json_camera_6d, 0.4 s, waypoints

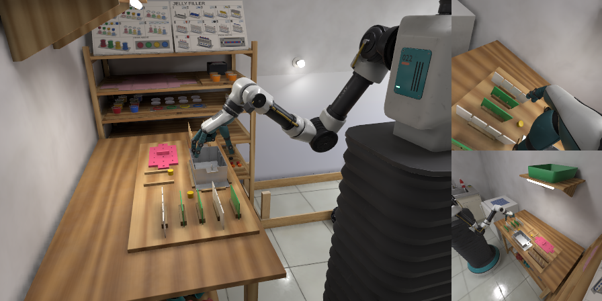R -39 5 1018, -2 92 39, -97 7 -22, 96, tips 15 -12 123, 24 105 124, 6 106 125, -10 40 66, -21 39 60. Base. Camera 630, -2 -92 -39
{"arm": {"position": [-0.039, 0.005, 1.018], "rotation": [0.228, 0.381, -0.896, -0.973, 0.070, -0.218], "gripper": 0.096, "thumb": [0.015, -0.012, 0.123], "index": [0.024, 0.105, 0.124], "middle": [0.006, 0.106, 0.125], "ring": [-0.010, 0.040, 0.066], "little": [-0.021, 0.039, 0.060]}, "base": [0.000, 0.000, 0.000]}

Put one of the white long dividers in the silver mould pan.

{"arm": {"position": [-0.033, 0.020, 1.014], "rotation": [0.194, 0.385, -0.902, -0.981, 0.090, -0.173], "gripper": 0.096, "thumb": [0.015, -0.012, 0.123], "index": [0.024, 0.105, 0.124], "middle": [0.005, 0.106, 0.125], "ring": [-0.010, 0.040, 0.066], "little": [-0.021, 0.039, 0.060]}, "base": [-0.001, 0.000, 0.000]}
